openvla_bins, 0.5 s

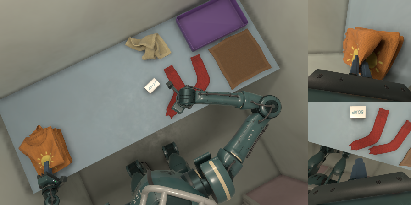R 121 3 1049, -1 12 99, 54 -83 11, 0. L -535 311 1128, -38 -67 63, 24 59 77, 6. Base. Camera 2061, 0 -13 -99

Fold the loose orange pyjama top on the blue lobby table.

128 128 128 128 128 128 5 117 121 96 140 121 129 12 128 128 128
